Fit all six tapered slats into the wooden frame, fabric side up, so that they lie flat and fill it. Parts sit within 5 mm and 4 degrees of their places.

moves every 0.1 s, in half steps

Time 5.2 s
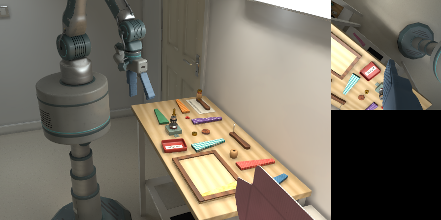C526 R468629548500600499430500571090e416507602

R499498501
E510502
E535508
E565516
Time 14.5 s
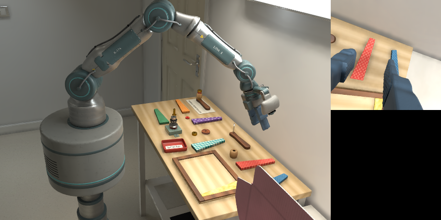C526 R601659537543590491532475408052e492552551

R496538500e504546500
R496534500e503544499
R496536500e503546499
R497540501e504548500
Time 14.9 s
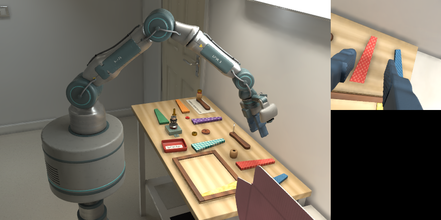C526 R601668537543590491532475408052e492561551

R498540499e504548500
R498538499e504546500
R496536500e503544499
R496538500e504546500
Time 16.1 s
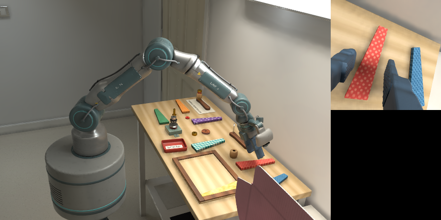C526 R601694537543590491532475408052e491587551

hold
R497498501
hold
hold
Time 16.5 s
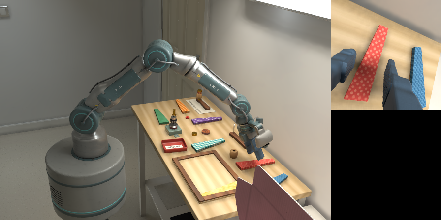C526 R601694537543590491532475408052e491589551

hold
R493510501
R490524502501500498500
R493532501
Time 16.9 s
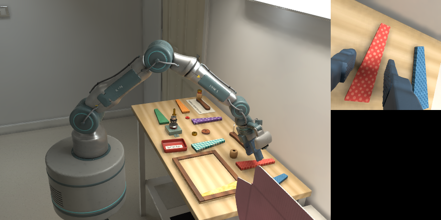C526 R600697537543590491532475408052e492589551

R494532499
R496522500
R496512500
R497504501
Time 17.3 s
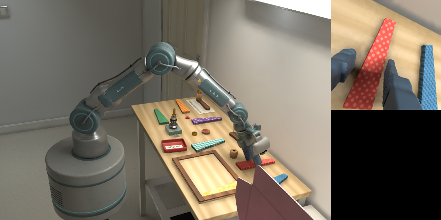C526 R600703537543590491532475408052e493591551

hold
hold
R497496501498500499480
hold
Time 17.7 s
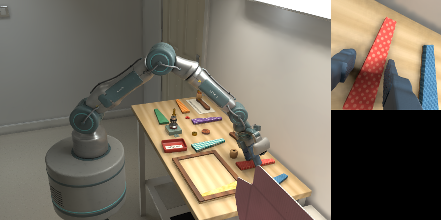C526 R600703537543590490532475408052e494591551

hold
R496498498
R496498498500500500492
hold
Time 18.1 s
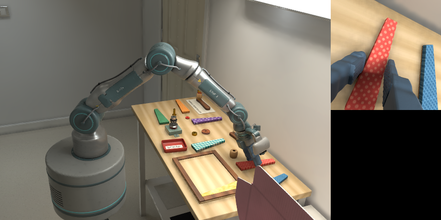C526 R600703537544589490532475409036e493591551

hold
R497498501500500500504
hold
hold
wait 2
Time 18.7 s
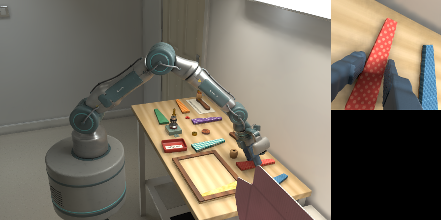C526 R600703537543590490532475409036e494591551

R495474502
R488448501500498500500
R472418505497486503500
R454408509491472509500
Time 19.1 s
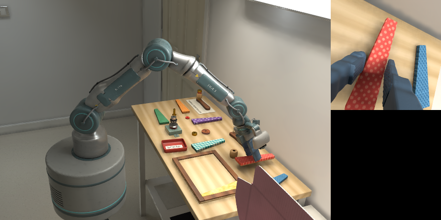C526 R597694538543590491535474410036e489586551

R446420513486452515500
R445444514481436517500
R449462512479428512500
R451470511477426506500
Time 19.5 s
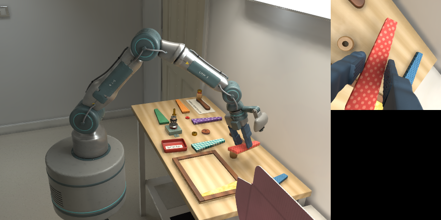C526 R588682540538593495566469432036e479577552

R450476511475428504500
R453480511475428501500
R456484509473426498500
R457486509472428497500
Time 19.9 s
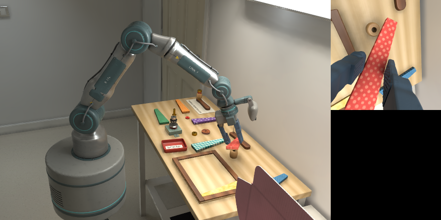C526 R577678543539592498592461489036e470571552

R457490509471428497500
R456492510470428500500
R456494510471428504500
R456496510473428509500
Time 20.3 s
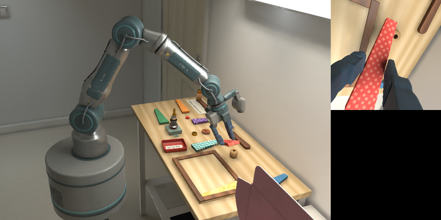C526 R569676545540592498583465544036e463567554

R455500509474428515500
R454502509477428519500
R453504510481430526500
R453506510487430530500
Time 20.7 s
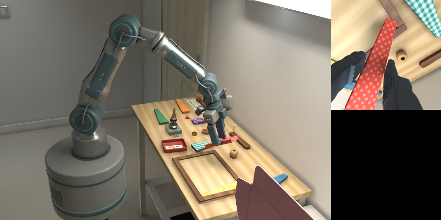C526 R559677547528596500551485585036e461566554

R453508509493432536500
R452510507498434541500
R453510509504436545500
R453514509511438547500
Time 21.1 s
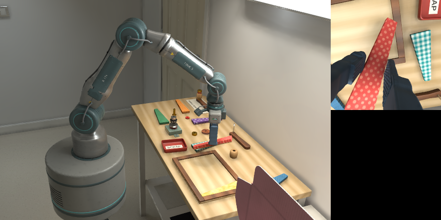C526 R550680549498600504507496600036e468570553

R453520510518442549500
R450526508520446547500
R450540509521456539500
R456550509517470529500
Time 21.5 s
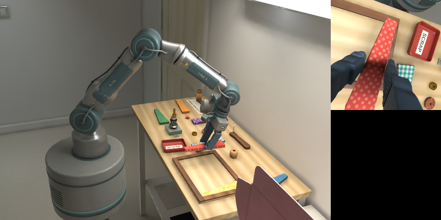C526 R540686551464593510473479594036e481579552

R470548506508484518500
R486534503
R493516501500500500500
R496504500
